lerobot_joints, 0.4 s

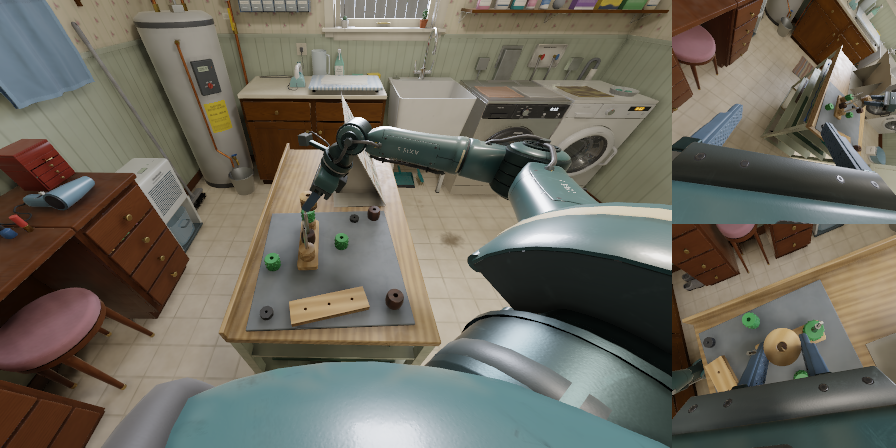R joints 70 59 -73 96 -93 61 -15, 545 -246 185, 35 38 -86, 75 -66 1, 42. L joints -15 55 58 123 -83 93 9, 355 414 346, 65 -41 -64, -23 -91 35, 110. Torso joints 481. Base. Head -32 44. Camera 99 -44 572, 60 -38 -70, -54 -84 0
{"right_j1.pos": 70.0, "right_j2.pos": 59.1, "right_j3.pos": -72.8, "right_j4.pos": 96.5, "right_j5.pos": -92.9, "right_j6.pos": 60.6, "right_j7.pos": -14.9, "right_grip.pos": 38, "left_j1.pos": -14.5, "left_j2.pos": 55.3, "left_j3.pos": 58.3, "left_j4.pos": 123.3, "left_j5.pos": -83.1, "left_j6.pos": 92.6, "left_j7.pos": 9.2, "left_grip.pos": 100, "t1.pos": 480.6, "forward.pos": 0.0, "left.pos": 0.0, "turn_left.pos": 0.0, "pan.pos": -32.4, "tilt.pos": 44.2}

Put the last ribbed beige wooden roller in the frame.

{"right_j1.pos": 68.0, "right_j2.pos": 56.2, "right_j3.pos": -73.8, "right_j4.pos": 93.6, "right_j5.pos": -94.8, "right_j6.pos": 58.0, "right_j7.pos": -15.3, "right_grip.pos": 32, "left_j1.pos": -14.5, "left_j2.pos": 55.3, "left_j3.pos": 58.3, "left_j4.pos": 123.3, "left_j5.pos": -83.1, "left_j6.pos": 92.6, "left_j7.pos": 9.1, "left_grip.pos": 100, "t1.pos": 480.6, "forward.pos": 0.0, "left.pos": 0.1, "turn_left.pos": 0.0, "pan.pos": -32.4, "tilt.pos": 44.2}
